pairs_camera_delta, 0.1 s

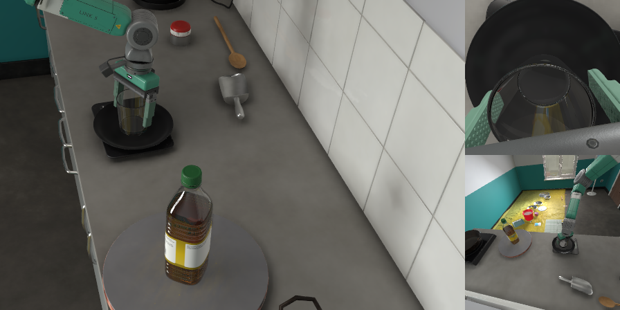R -247 -108 1610, -19 80 57, -74 -49 46, 96. Base. Camera 1094, 8 -74 -67

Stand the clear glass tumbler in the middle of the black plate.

position x=+0 y=+0 z=+0 grip=+13 | base forward=+0 left=+0 turn_left=+0.0
